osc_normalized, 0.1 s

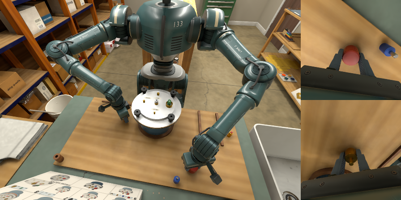R 351 -167 31, -7 9 -99, -78 -63 0, 29. L 553 194 35, 0 1 -100, 33 -94 -1, 40. Base. Camera 774 51 676, -67 -12 -74, -16 99 -1

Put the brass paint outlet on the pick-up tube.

[0.006, -0.003, 0.022, 0.000, 0.001, 0.006, 0.56, 0.000, 0.000, 0.000, 0.000, 0.000, 0.000, 0.36, 0.000, 0.000, 0.000]
